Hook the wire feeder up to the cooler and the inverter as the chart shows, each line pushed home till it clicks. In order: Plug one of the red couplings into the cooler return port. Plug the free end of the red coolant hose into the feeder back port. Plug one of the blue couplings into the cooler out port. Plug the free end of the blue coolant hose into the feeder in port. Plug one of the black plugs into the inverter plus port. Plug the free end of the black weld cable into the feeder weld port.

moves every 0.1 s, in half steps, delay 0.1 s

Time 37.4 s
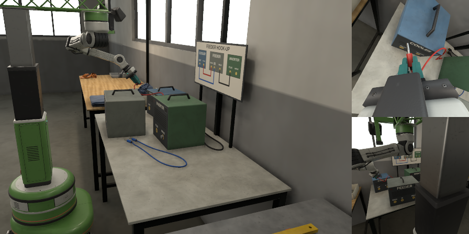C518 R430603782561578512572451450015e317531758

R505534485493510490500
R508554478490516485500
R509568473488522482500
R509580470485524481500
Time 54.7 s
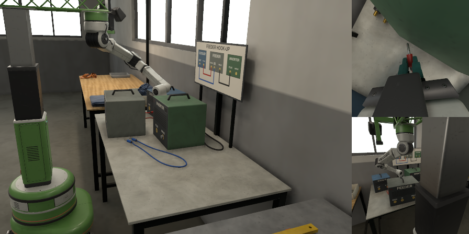C518 R496654704541589480455500411014e422555763

hold
hold
R503488508501494497500
R505474516504484495500
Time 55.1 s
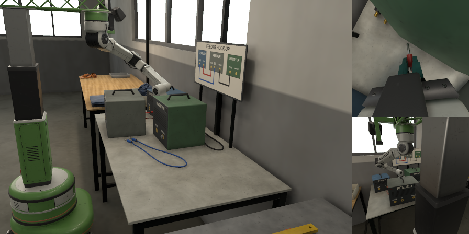C518 R496653705541589480456500410014e422554763

R508458523505476492500
R510448530506470491500
R510440534508466490500
R511438536508466490500
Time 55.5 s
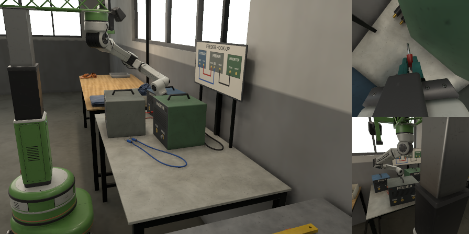C518 R498644710549587491473505404014e416555766

R511436536509464492500
R511434536509464492500e493498504
R508432535508464495500e502490503
R507428536507464496500e507486503
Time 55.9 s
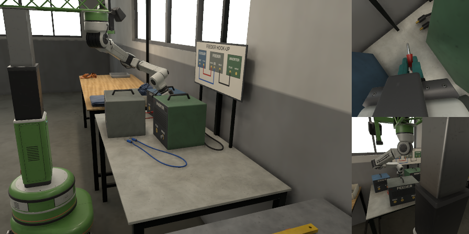C518 R501630718554584510500512401014e412556767

R506422534503462498500e512482504
R502418537501462502500
R494414539496464505500
R488414544489468505500
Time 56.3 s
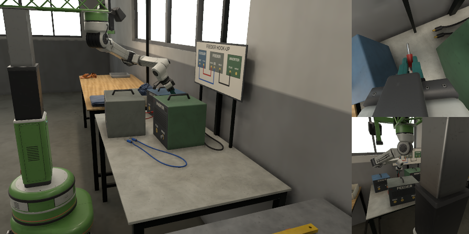C518 R501613726549583526527513405014e414552769

R473422553480476506500e459466529
R460436564474486507500e427472535
R447454573473496506500e402482533
R438472578476500504500e389490527
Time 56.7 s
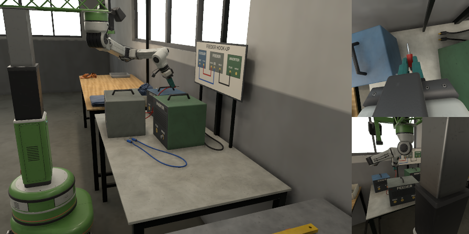C518 R495597738541589520541501409014e405546774

R435484580482502502500e388496518
R432492580487504501500e391500509
R430500579491504501500e394500502
R427504578e397502495
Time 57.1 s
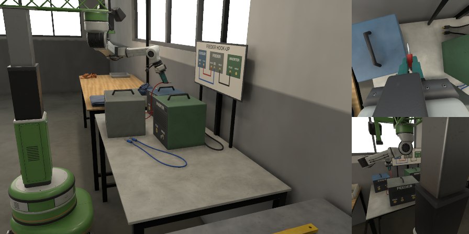C518 R481594756540591508539490409014e382545778

R424504578e403500489
R423506576500500500500e406500484
R422510574502500499500e410500479
R421512573e415500476
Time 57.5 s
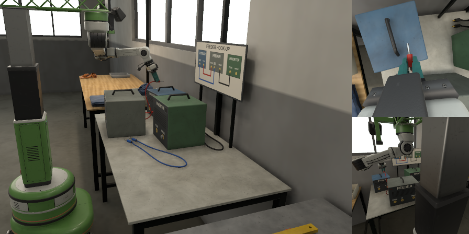C518 R464596772541591507539489408014e360545776

R420514571504498500500e419502471
R417518570507498500500e424504468
R418524568507498500500e429506465
R418528565507498500500e437506465
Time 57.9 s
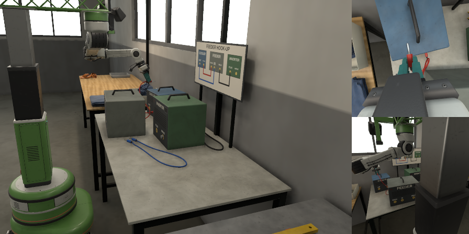C518 R447599788542590510539492408014e343546770

R419536562507500503500
R419542559507502503500
R423552554506504501500
R428562551506506501500
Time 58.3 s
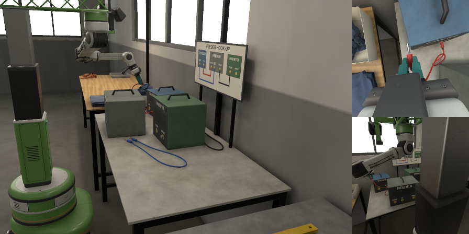C518 R430608801541590514539497408014e330548762

R438572547505508504500
R444578543503510505500e496526483
R453578538502512506500e506526491
R463572531500512504500e513528494
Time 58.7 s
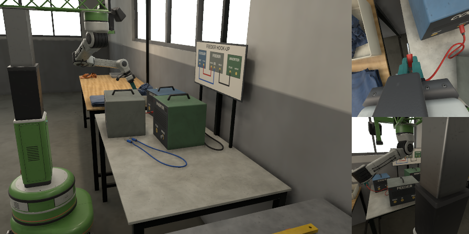C518 R417624811540591514533500406014e327555756

R478554521499508503500e515522497
R485534514501506502500
R493518507
R498506501
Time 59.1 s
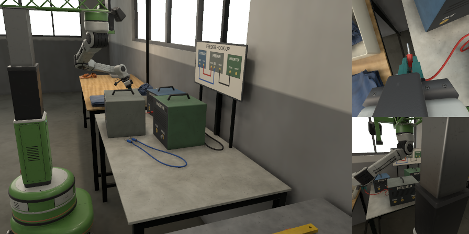C518 R412634816539591511527500404014e329560756

hold
hold
hold
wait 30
B495497500
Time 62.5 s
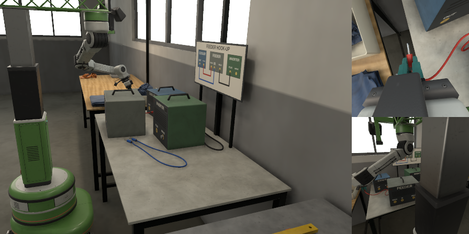C518 R412635816539591511527500404014e329560755

B488493500
B481489500
B473484500
B466480500
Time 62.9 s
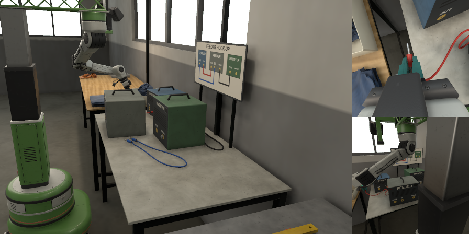C518 R408635811539591511527500404014e326560751

B461477499
B456474499
B451471500
B448469500
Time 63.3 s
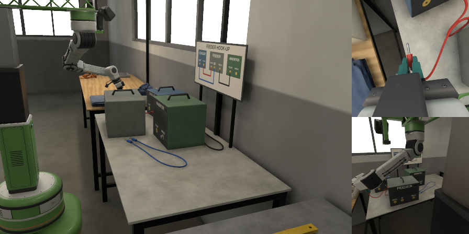C518 R396635795539591511527500404014e313560735

B447469500
B446469500
B446468499
B448469499
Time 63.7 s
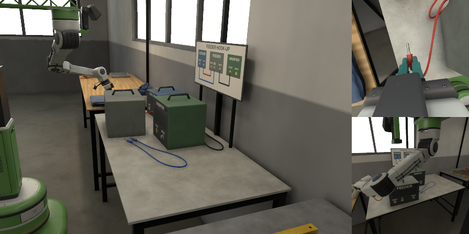C518 R379635774540591511527500404014e296560714

B451471500
B456474500
B461477500
B466480500
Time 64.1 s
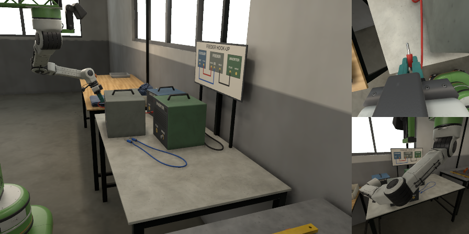C518 R364634754540591512527500404014e281561694

B473484500
B481489500
B489494500
hold
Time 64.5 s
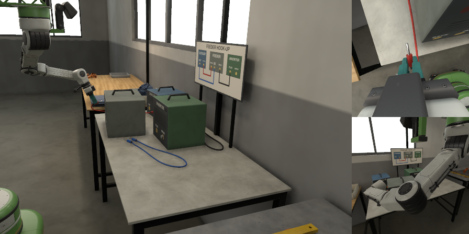C518 R355634743540591512527501404014e272561683

hold
hold
hold
R502504499499508503500
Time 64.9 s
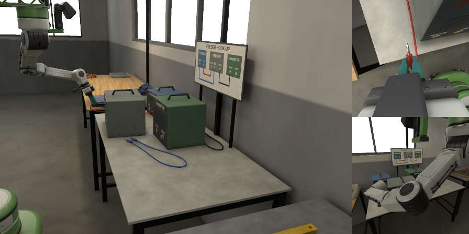C518 R354635742540591511527500404014e271561682

R502508499496516505500
R502514496495524508500
R501518497495528510500
R503520498495532510500
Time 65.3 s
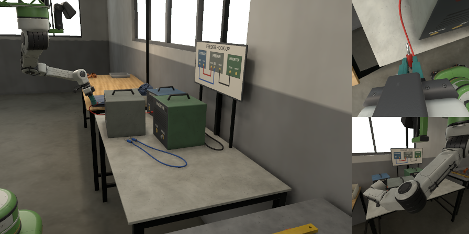C518 R354636742538592506516499401014e274560684

R502520499496534512500
R501522497496534512500
R501520497496534512500
R501520497497534514500
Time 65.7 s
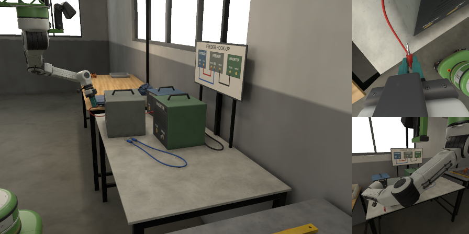C518 R355641741530595494492496400014e282560689

R498518497497534514500e541488526
R494518494495534515500e540490522
R492518491494534513500e538492518
R491516489494534513500e536494515
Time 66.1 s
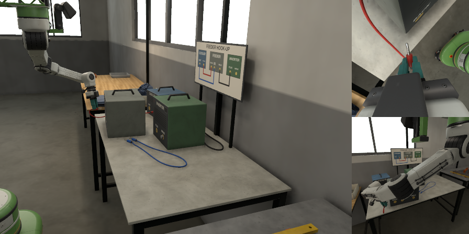C518 R354646741518597485467491406014e290558694

R488514489496532512500e531494515
R488514489496532512500
R488514489495534515500
R488516489495534515500
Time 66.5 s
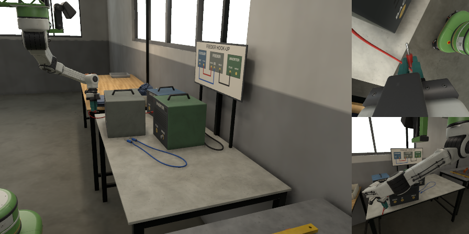C518 R352649738505598478446484417014e297557697

R488516489497534514500
R486514490499534513500
R487512492500534514500
R490512492499530513500
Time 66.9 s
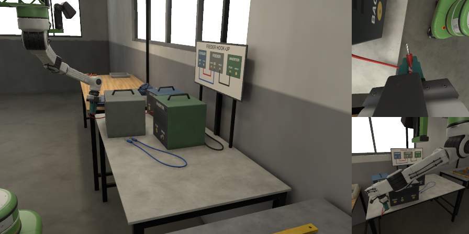C518 R349653736489597477428476434014e304557698

R490510492500526512500
R492508495501520509500
R496504498500512504500
R497502499499506503500
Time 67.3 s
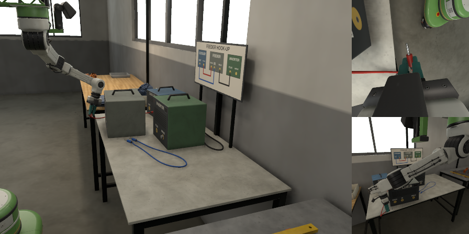C518 R347655735477595481419470450014e307557699

R499500498
hold
hold
hold
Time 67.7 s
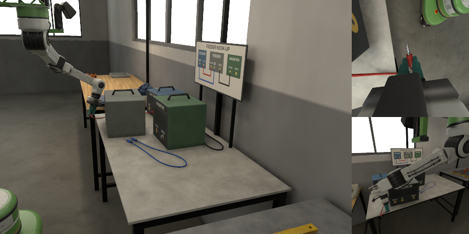C518 R347655734475595481418469452014e308557699

hold
R499498498
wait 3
R502500503501492497500
R506500506498484494500
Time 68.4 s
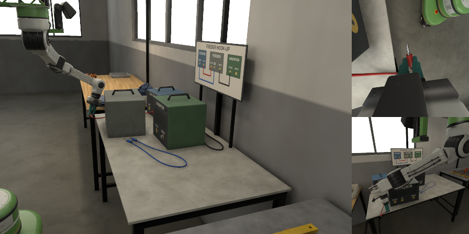C518 R347655734475595481418469452014e308557699

R511500510498478489500e499504498
R513500513499472487500e495506496
R514500515500468486500e491508494
R514502515499468484500
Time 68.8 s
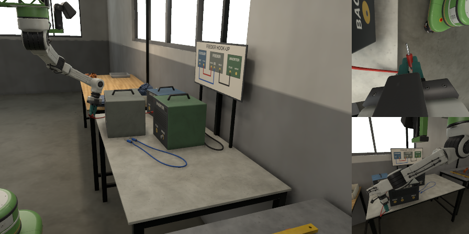C518 R349655736485596477425474440014e307558699

R516502518501468483500
R516502518502468484500
R516502518502466484500
R517502520504466483500
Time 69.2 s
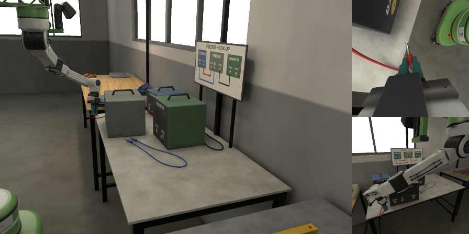C518 R353656740502597476439482423014e305561697

R519506519505468482500
R522510519505468482500
R523514521502468482500
R526516521504470483500
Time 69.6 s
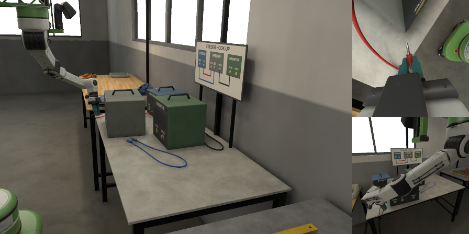C518 R357657744520596481458491410014e302565694

R526518519506470484500
R524518518506472484500
R519522514505480485500
R513524508502488489500
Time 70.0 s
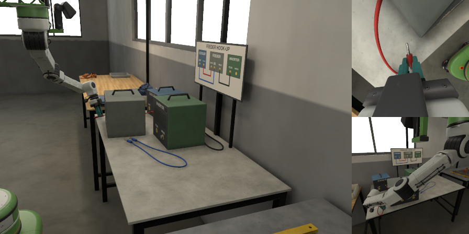C518 R362661748535593490478498402014e303570691

R507522503502494492500
R503518501500498493500
R500510500
R499502498500500500500
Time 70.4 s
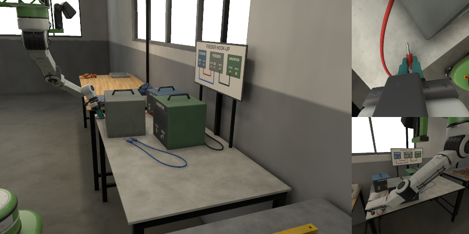C518 R364665750542591493484500401014e306574688

R494484494
R485466488500496504500e446480501
R463458469500488504500e407478489
R446462447499482506500
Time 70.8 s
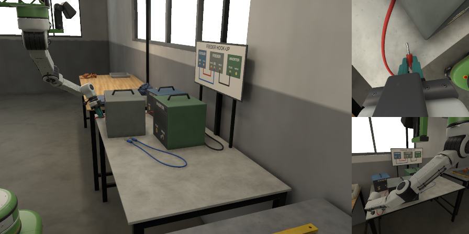C518 R363662749540591495485501401014e300572688

R454470432498474504500
R474478426498468504500
R499486429498464501500
R519492433498464501500
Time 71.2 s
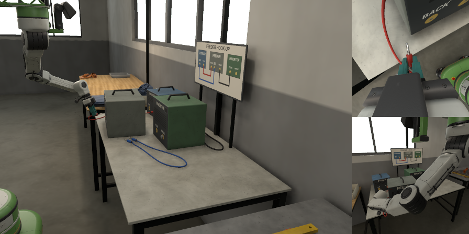C518 R354655736538593502504501400014e278570680

R530496435498470501500e479500483
R532498439500476500500e487502487
R525498450499486498500
R518500465497494499500
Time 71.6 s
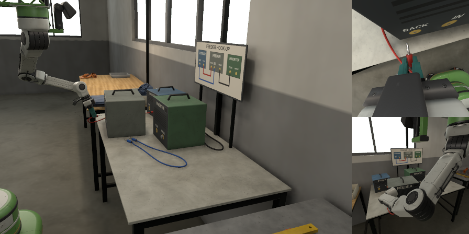C518 R359654722536593511526501403014e272570675

R508500483
hold
hold
R500498500
